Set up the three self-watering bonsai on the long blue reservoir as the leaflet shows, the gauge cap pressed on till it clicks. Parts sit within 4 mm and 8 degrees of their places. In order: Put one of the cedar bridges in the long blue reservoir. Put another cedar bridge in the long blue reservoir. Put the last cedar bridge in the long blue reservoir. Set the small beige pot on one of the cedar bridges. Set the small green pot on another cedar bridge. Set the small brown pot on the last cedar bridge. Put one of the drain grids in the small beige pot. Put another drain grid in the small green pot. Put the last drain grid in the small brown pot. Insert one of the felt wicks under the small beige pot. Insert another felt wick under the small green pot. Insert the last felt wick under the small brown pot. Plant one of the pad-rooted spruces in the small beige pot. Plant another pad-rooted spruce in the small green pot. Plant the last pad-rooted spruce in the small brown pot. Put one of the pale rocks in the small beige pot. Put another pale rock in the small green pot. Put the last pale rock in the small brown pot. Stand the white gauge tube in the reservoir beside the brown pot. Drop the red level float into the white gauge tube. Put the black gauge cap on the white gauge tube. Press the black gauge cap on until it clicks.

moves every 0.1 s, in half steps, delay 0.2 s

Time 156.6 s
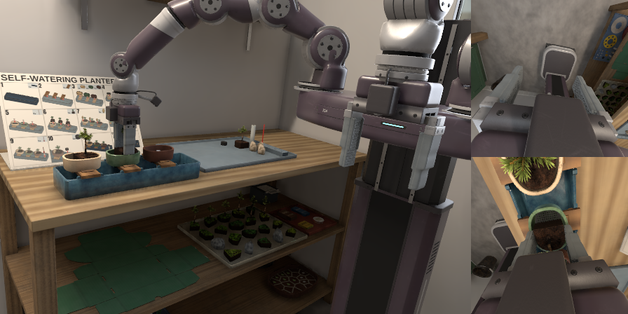C515 R426568485500600500436500576053e481467483 L551531363499600500435500576094e587420389

R503498500500500500508
hold
R503496500
hold
R503484500
R503458500
R504434499
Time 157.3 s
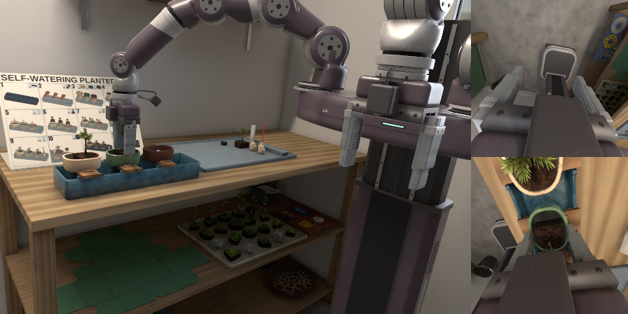C515 R426568485500600500436500576061e481467483 L551531363499600500435500576094e587420389

R504418499
R510416507500502500500
R515420521500506500500
R529444544503514500500
R549478570503524500500
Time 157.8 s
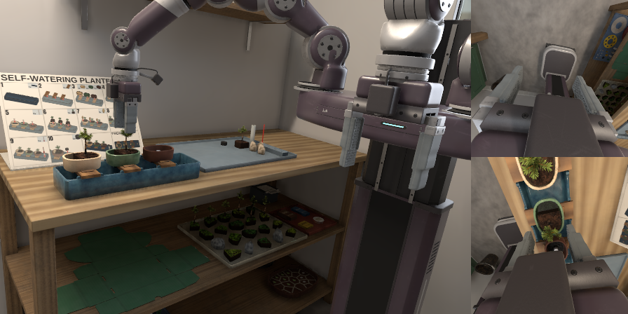C515 R427551485500600500436500577061e485454484 L551531363499600500435500576094e587420389

R561502591503530503500
R567510602503532503500
R571512607503534503500
R573514605503536503500
R571514604504536504500
